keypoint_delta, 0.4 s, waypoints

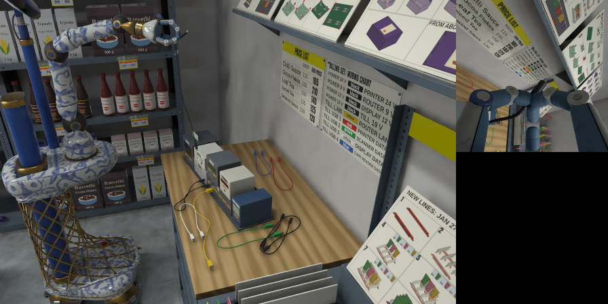R -196 256 1497, 97 17 -17, -7 -49 -87, 0, tips 0 -9 134, 5 3 132, -8 6 134. Base. Camera 1790, -1 46 89, 100 2 0

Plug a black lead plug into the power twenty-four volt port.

R499501499501495497502500504t500508494i492495494m510493491 B487566501
